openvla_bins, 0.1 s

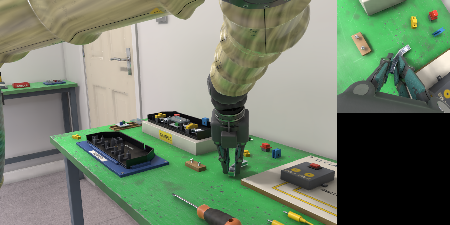R 155 121 854, 14 78 61, 97 1 -24, 14. Camera 350, -4 -97 -22

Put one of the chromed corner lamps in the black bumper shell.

121 119 131 128 122 127 21
